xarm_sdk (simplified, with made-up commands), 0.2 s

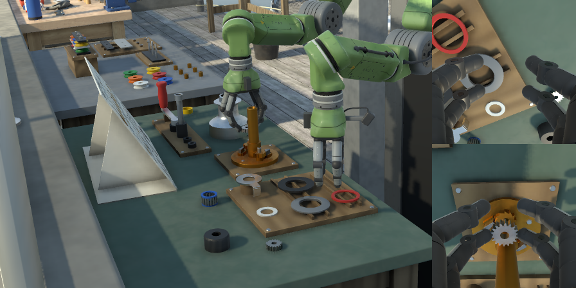R 448 -180 94, 0 -1 -100, -94 33 0, 27, tips 18 -21 146, 18 22 147, -18 23 147, -18 -22 147. L 581 252 110, 0 0 -100, 77 64 0, 42, tips 18 29 147, 18 -29 147, -18 -29 147, -18 29 147. Base. Camera 1563 1200 686, -56 -76 -34, -79 61 -7
right.set_servo_cartesian([448.3, -179.6, 93.5, 180.0, -0.4, -109.5])
right.set_gripper_position(179)
right.move_thumb(18.4, -21.0, 146.3)
right.move_index(18.4, 21.6, 146.7)
right.move_middle(-18.4, 22.7, 147.0)
right.move_ring(-18.4, -22.0, 147.0)
left.set_servo_cartesian([581.2, 252.2, 110.4, -179.9, 0.0, 129.7])
left.set_gripper_position(286)
left.move_thumb(18.4, 29.3, 146.6)
left.move_index(18.4, -29.1, 146.5)
left.move_middle(-18.4, -29.1, 146.5)
left.move_ring(-18.4, 29.4, 146.5)
base.move(0.0, 0.0, 0.0)

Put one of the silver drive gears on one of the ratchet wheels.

right.set_servo_cartesian([448.6, -173.0, 81.2, 180.2, -0.2, -109.6])
right.set_gripper_position(181)
right.move_thumb(18.4, -21.2, 146.3)
right.move_index(18.4, 21.3, 147.0)
right.move_middle(-18.4, 14.0, 144.7)
right.move_ring(-18.4, -13.5, 144.4)
left.set_servo_cartesian([581.1, 251.8, 110.6, -179.9, 0.1, 129.7])
left.set_gripper_position(287)
left.move_thumb(18.4, 29.2, 146.8)
left.move_index(18.4, -29.5, 146.6)
left.move_middle(-18.4, -29.5, 146.6)
left.move_ring(-18.4, 29.7, 146.6)
base.move(-0.1, 0.0, 0.0)
